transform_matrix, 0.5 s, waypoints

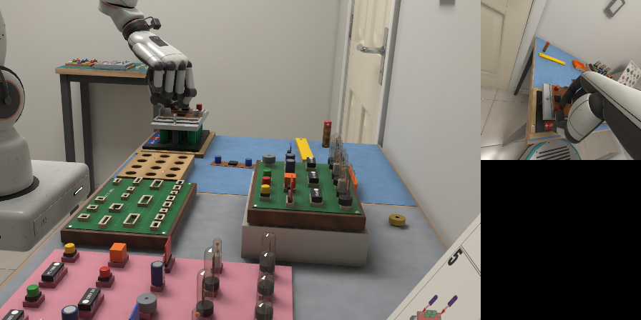R 341 325 72, 5 -3 -100, 88 -46 5, 0, tips 25 51 154, 26 79 156, 9 64 89, -15 61 79, -31 59 72. Base. Camera 610 -862 338, -8 95 -31, 100 9 4
matrix: 0.465 0.884 0.046 0.341 0.885 -0.464 -0.028 0.325 -0.003 0.054 -0.999 0.072; gripper: 0.000; thumb: 0.025 0.051 0.154; index: 0.026 0.079 0.156; middle: 0.009 0.064 0.089; ring: -0.015 0.061 0.079; little: -0.031 0.059 0.072
base: 0.000 0.000 0.000

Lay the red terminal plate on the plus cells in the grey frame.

matrix: 0.465 0.884 0.046 0.340 0.885 -0.464 -0.026 0.325 -0.002 0.053 -0.999 0.070; gripper: 0.003; thumb: 0.025 0.048 0.154; index: 0.026 0.081 0.157; middle: 0.009 0.063 0.090; ring: -0.015 0.062 0.079; little: -0.030 0.059 0.072
